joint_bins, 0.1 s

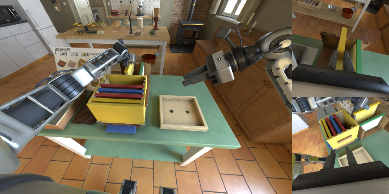R joints 52 41 -31 112 -85 83 -24, 436 -90 300, 13 75 -64, 99 -17 0, 32. L joints 69 21 -56 52 -148 56 35, 744 230 189, 74 7 -66, 9 -100 0, 20. Torso joints 439. Base. Head 9 46. Camera 120 13 513, 69 11 -72, 15 -99 0

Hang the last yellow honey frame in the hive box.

128 128 128 128 128 128 128 75 136 129 130 130 132 137 125 1 128 128 128 128 128 128
